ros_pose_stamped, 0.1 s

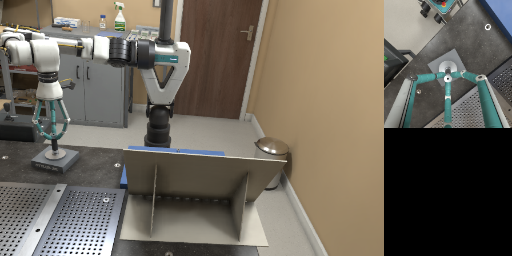R 439 -406 111, 0 0 -100, 98 17 0, 15, tips 0 -14 199, 11 7 199, -12 7 199. Base. Camera 1461 -139 680, -87 19 -45, 15 98 11
pose: {position: {x: 0.4389, y: -0.4055, z: 0.1106}, orientation: {x: -0.642, y: -0.766, z: -0.001, w: 0.002}}
gripper: {position: 0.0150}
thumb: {thumb_x: 0.0000, thumb_y: -0.0138, thumb_z: 0.1985}
index: {index_x: 0.0114, index_y: 0.0074, index_z: 0.1989}
middle: {middle_x: -0.0124, middle_y: 0.0070, middle_z: 0.1987}
base: {forward: 0.0000, left: 0.0000, turn_left: 0.000}

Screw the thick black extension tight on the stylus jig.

pose: {position: {x: 0.4394, y: -0.4060, z: 0.1112}, orientation: {x: -0.781, y: -0.625, z: 0.001, w: 0.000}}
gripper: {position: 0.0002}
thumb: {thumb_x: 0.0000, thumb_y: -0.0050, thumb_z: 0.1956}
index: {index_x: -0.0001, index_y: -0.0004, index_z: 0.1940}
middle: {middle_x: 0.0000, middle_y: -0.0001, middle_z: 0.1940}
base: {forward: 0.0001, left: 0.0000, turn_left: 0.000}
